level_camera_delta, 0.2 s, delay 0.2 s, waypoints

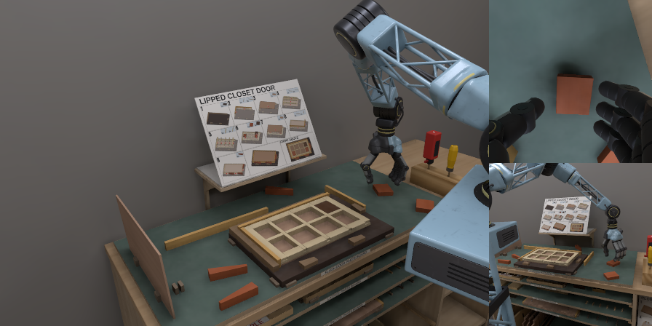R 496 682 1374, 2 100 0, 100 -2 3, 69, tips 0 -47 176, 30 45 178, 0 45 178, -30 45 178. Base. Camera 1610, -2 40 92, 100 5 0

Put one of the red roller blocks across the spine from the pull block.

R507503505500500500501t500500500r500500500 B500500500
